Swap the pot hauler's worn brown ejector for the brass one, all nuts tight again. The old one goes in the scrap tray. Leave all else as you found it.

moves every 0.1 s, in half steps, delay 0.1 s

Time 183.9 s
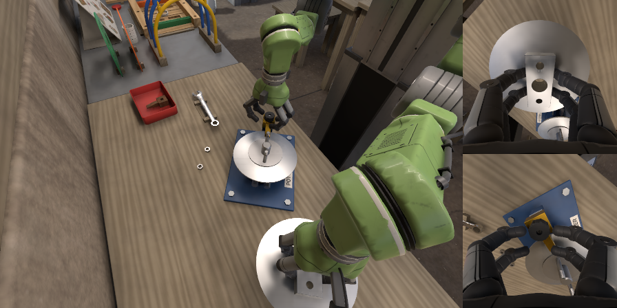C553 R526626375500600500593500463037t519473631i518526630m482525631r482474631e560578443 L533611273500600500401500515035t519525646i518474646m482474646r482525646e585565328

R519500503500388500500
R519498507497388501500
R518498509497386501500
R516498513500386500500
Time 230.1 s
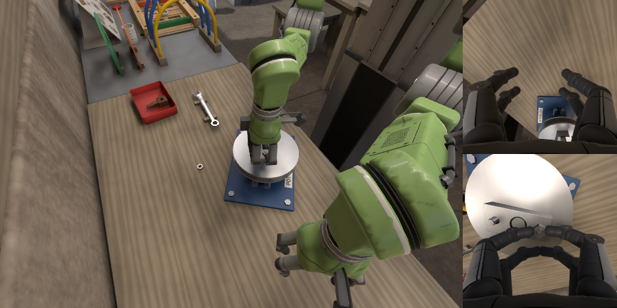C553 R517620341499600499491499400015t518485631i518516631m482507630r482493630e546575411 L534610273500600500401500515069t518542646i518457647m482457646r482543646e585565328

R501488489500406500500t500498499i500502499m500502499r500498499
R505484485500384500500t500497499i500502499m500503499r500497499
R512488486502382501500t500494500i500507499m500512500r500488500
R514492489502380501500t500496501i500505500m500511501r500489501
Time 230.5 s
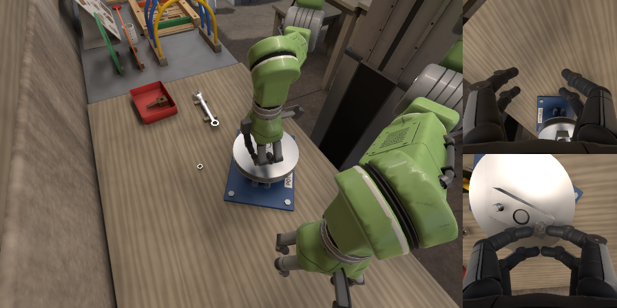C553 R517618339500600499553500415020t518482630i518518631m482510629r482491629e545573408 L534610273500600500401500515069t518542646i518457647m482457646r482543646e585565328

R517496493500380500500i500502500m500509501r500491501
R518500496500382500500m500504501r500496501
R518500500500382500500
R518498505498382499500t501501500
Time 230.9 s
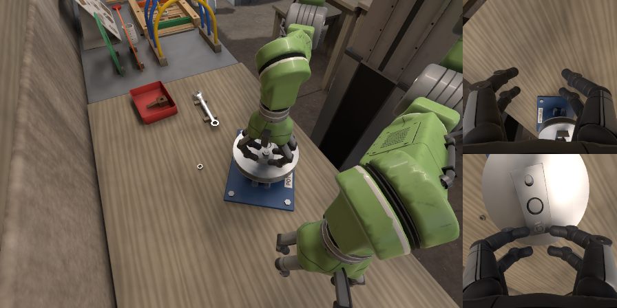C553 R520618337500600500599500487027t518479631i518521630m482520630r482480630e546570408 L534610273500600500401500515069t518542646i518457647m482457646r482543646e585565328

R519498507500382500500
R517500511500382500500
R513498513500380500500
R512500517500382500500
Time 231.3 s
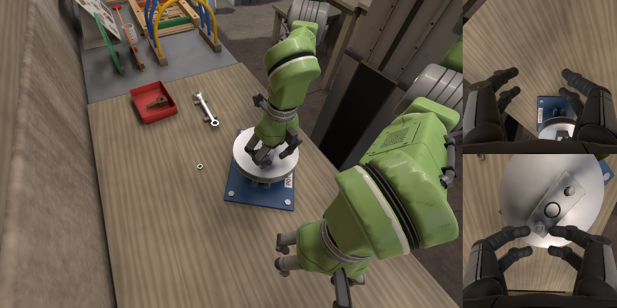C553 R524618338500600500565500576025t519480631i518521630m482520631r482480630e548569411 L534610273500600500401500515069t518542646i518457647m482457646r482543646e585565328

R509498518499382502500
R505500521500380500500
R501500521500380500500
R496500521500382500500
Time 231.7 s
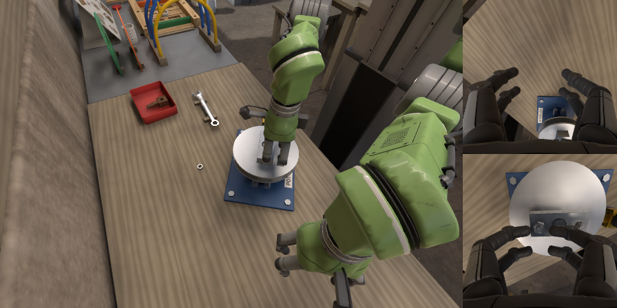C553 R525618341500600500494500600025t519480631i518521630m482520631r482480630e549567414 L534610273500600500401500515069t518542646i518457647m482457646r482543646e585565328

R493502519500382500500
R489506517500382500500
R489512513500404500500t500505500i500495500m500495500r500505500
R495514506500446500500
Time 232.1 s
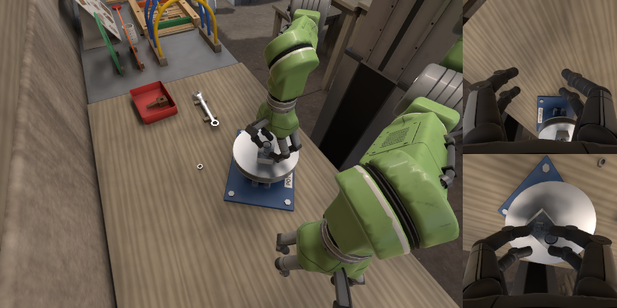C553 R523619345500600500421500561025t519480631i518521630m482520631r482480631e550565417 L534610273500600500401500515069t518542646i518457647m482457646r482543646e585565328

R498510504500478500500i500495500m500495500r500505500
Rt500498500i500495500m500495500r500505500
Ri500495500m500495500r500505500
Ri500498500m500495500r500505500
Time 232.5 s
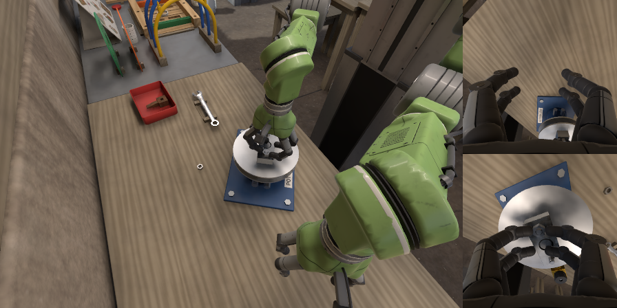C553 R523621345500600500412500547016t519482631i518514631m482513631r482487631e549565417 L534610273500600500401500515069t518542646i518457647m482457646r482543646e585565328

Ri500501500m500495500r500505500
Rm500495500r500505500
Rm500495500r500505500
Rt500503499i500498499m500499499r500501499e501492503
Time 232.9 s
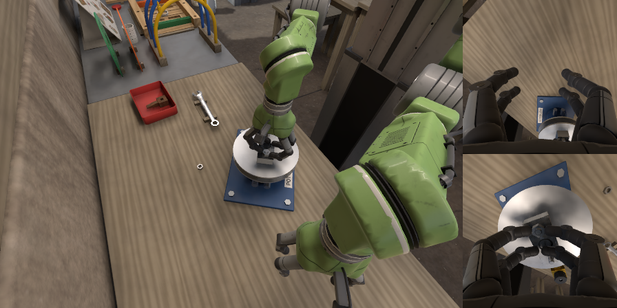C553 R523621345500600500412500548018t519481631i518515631m482508631r482492631e549565417 L534610273500600500401500515069t518542646i518457647m482457646r482543646e585565328

Rt500506498i500494497m500496497r500504497
Rt500507500i500495500m500497500r500503500
Rt500502500i500499500m500499500r500501500
R504498500499526502500t500503499i500495498m500496498r500504498
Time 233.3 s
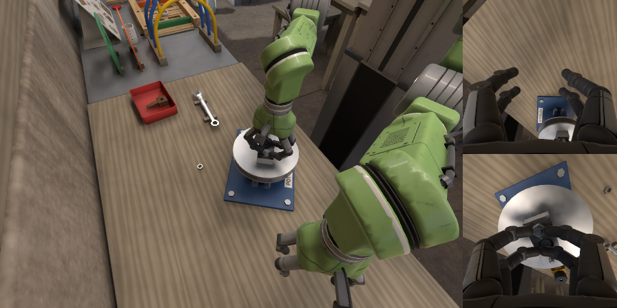C553 R523621345500600500412500548014t519485631i518514631m482507631r482493631e550564417 L534610273500600500401500515069t518542646i518457647m482457646r482543646e585565328

R509500496500572500500t499505497i500491495m500492495r500508495
R512500490498606499500t500506496i500491494m500492494r500508494
R511500487498616499500t500507496i500490495m500491495r500509495
R505498485500618500500
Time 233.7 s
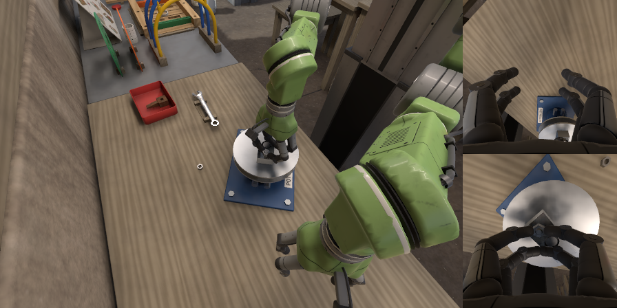C553 R525621343500600499451500587012t519485630i518513630m482506630r482494630e550567416 L534610273500600500401500515069t518542646i518457647m482457646r482543646e585565328

R502498483500618500500
R499498484500618500500
R494498486500618500500
R491498487498620499500
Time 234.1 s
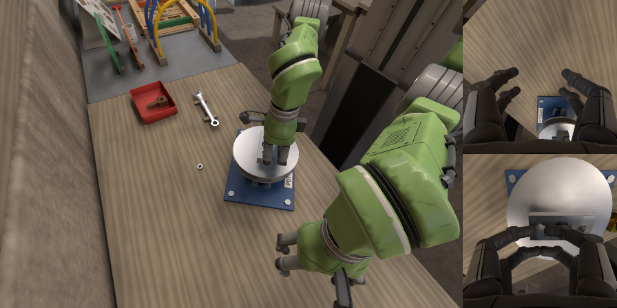C553 R525621339500600500545500589012t519485630i518513631m482506630r482494630e549569412 L534610273500600500401500515069t518542646i518457647m482457646r482543646e585565328

R487498489498618499500
R484500492500618500500
R482500495500618500500
R482498500500618500500
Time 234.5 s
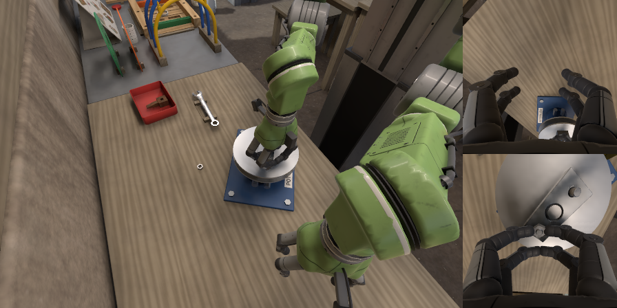C553 R522621337500600500597500523012t519486630i518514631m482506630r482494630e547571409 L534610273500600500401500515069t518542646i518457647m482457646r482543646e585565328

R480498504500618500500
R480500508498618499500
R483500512498618499500
R486500515500618500500
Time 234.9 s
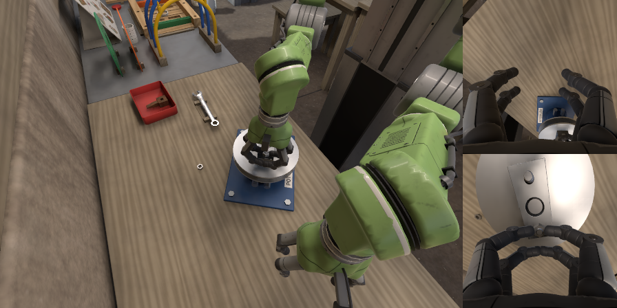C553 R519621337500600499586500449012t519486630i518514631m482506630r482494630e546572409 L534610273500600500401500515069t518542646i518457647m482457646r482543646e585565328

R488500519500618500500
R492500521500618500500
R495500522500618500500
R498500517500592500500t500503499i500495498m500495498r500505498
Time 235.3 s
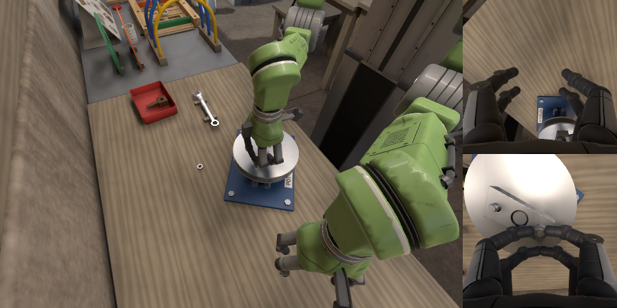C553 R517621341500600499506499400012t519486630i518514631m482506630r482494630e546575411 L534610273500600500401500515069t518542646i518457647m482457646r482543646e585565328

R499500511500546500500t500501500i500499500m500499500r500501500
Rt500499500i500501500m500501500r500499500
Rt500498500i500501500m500502500r500498500
R501500503t500497499i500502499m500502499r500498499
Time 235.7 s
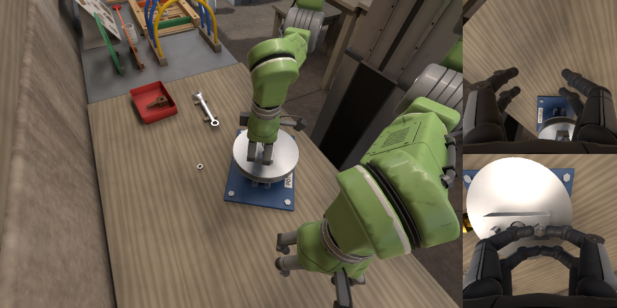C553 R516621342500600499485499401015t519485631i518515631m482507631r482493631e546575411 L534610273500600500401500515069t518542646i518457647m482457646r482543646e585565328

Rt500497500i500503500m500503499r500497499
Rt500492500i500508500m500512500r500488500
Ri500509500
Ri500508500
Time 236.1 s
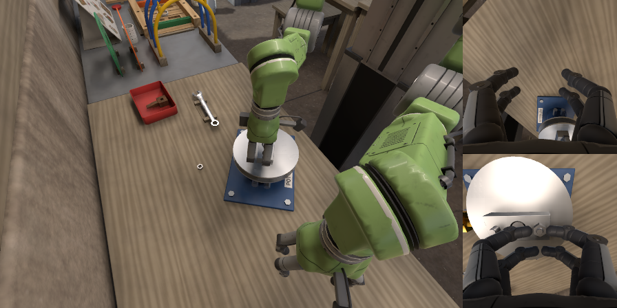C553 R516621342500600500485500401025t519479630i518520630m482514630r482486630e546575411 L534610273500600500401500515069t518542646i518457647m482457646r482543646e585565328

Rt500497501i500504500m500504500r500496500
Ri500498500
Rt500502500i500495500
Rt500505500
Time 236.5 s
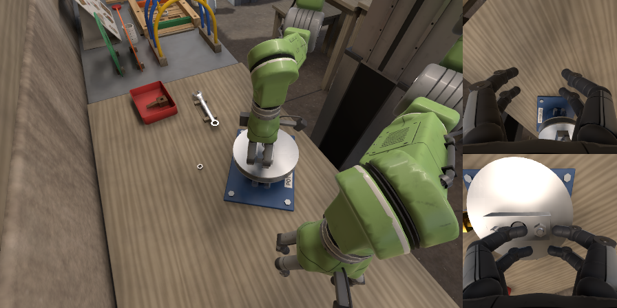C553 R516621342500600500486500401034t519475631i518524630m482520631r482480630e546575411 L534610273500600500401500515069t518542646i518457647m482457646r482543646e585565328

hold
R501494503
R500490500t500503498i500497499m500497499r500503499
R500480500t500505497i500493497m500494497r500506497
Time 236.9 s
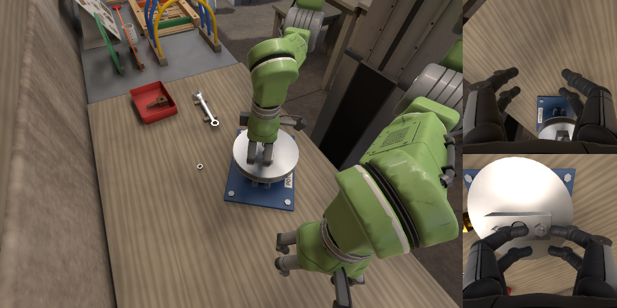C553 R517621342500600500486500401027t519478631i518521631m482520630r482480630e546575411 L534610273500600500401500515069t518542646i518457647m482457646r482543646e585565328

R501472503t500501500i500500501m500501500r500499500
R501472503i500502501
R501478503
R501486503
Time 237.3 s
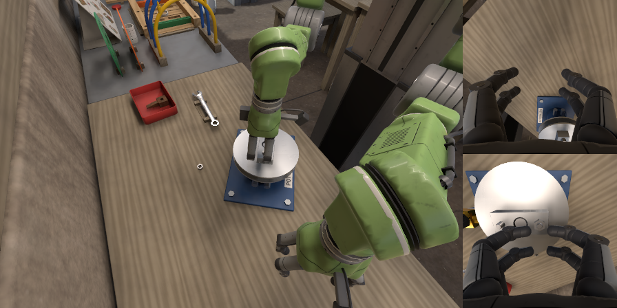C553 R516615342500600499486499401024t519480631i518520631m482520630r482480630e546574410 L534610273500600500401500515069t518542646i518457647m482457646r482543646e585565328

hold
R501496503
R501498503
hold
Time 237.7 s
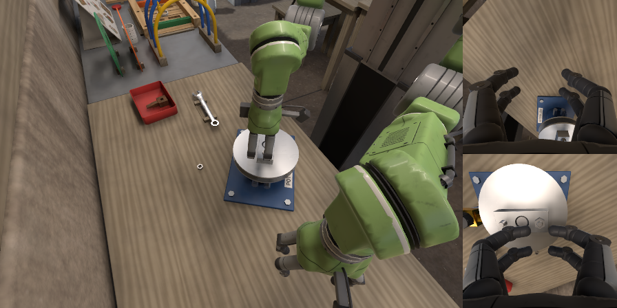C553 R516614342500600500486500401025t519480631i518520631m482521630r482480630e546573410 L534610273500600500401500515069t518542646i518457647m482457646r482543646e585565328

R498498504500496500500t500499500i500501500r500499501
R491494504500486500500
R479492507500468500500t500499500m500501500r500499500
R462492508500444500500
